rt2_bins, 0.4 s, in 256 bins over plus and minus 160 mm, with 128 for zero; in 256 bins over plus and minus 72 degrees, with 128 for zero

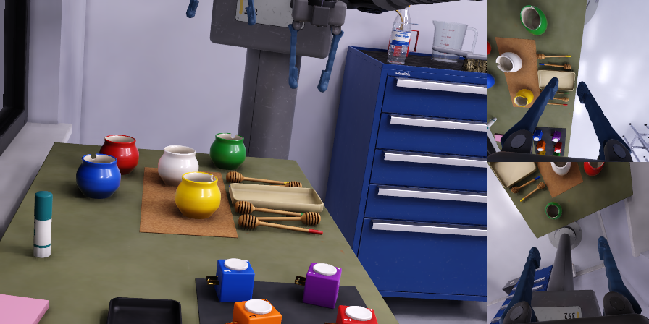R 345 -56 323, 0 0 -100, 12 -99 0, 124. L 502 184 231, 0 -1 -100, -27 96 -1, 41. Camera 1899 410 452, -93 -23 -27, -26 96 11

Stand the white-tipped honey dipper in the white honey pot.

0 109 149 134 128 128 130 0 169 127 88 123 130 179 233
